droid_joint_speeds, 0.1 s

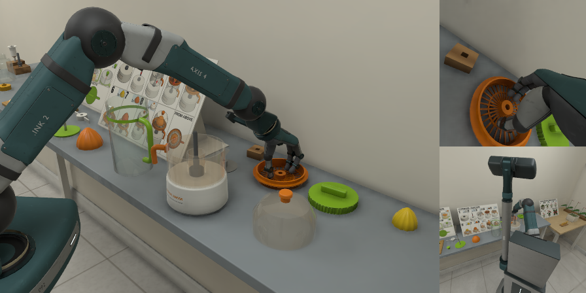R joints -36 36 89 18 0, 582 398 872, 0 0 -100, 81 59 0, 45, tips 15 17 125, 24 77 125, 7 77 125. Torso joints 521. Base. Camera 516 -548 1398, -8 89 -44, 100 9 -1

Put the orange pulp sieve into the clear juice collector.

[0.00, 0.02, 0.00, -0.02, 0.00, 0.53, 0.000, 0.000, 0.000, 0.000, 0.000, 0.000, 0.000, 0.000, 0.000, 0.000, 0.000, 0.000, 0.00]
